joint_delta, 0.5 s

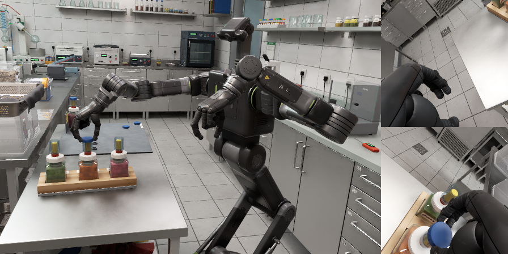R joints 83 18 -71 71 -136 85 -118, 641 -91 197, 2 2 -100, 97 -23 1, 35, tips 14 18 124, 24 68 125, 5 69 125, -10 43 56, -22 42 51. L joints 79 79 -49 118 87 -84 24, 404 342 303, 0 0 -100, -97 24 0, 37, tips 15 -21 125, 24 -73 125, 7 -73 125, -10 -40 66, -21 -39 59. Torso joints 336. Base. Camera 981 1119 585, -53 -81 -26, -84 54 5

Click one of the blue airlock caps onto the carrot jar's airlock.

R506500501500506507497485t502522495i498488497m500490497r500499500l501499500 L500501500501501500500501t500500500m500500499r500500500l501500500 B500500500
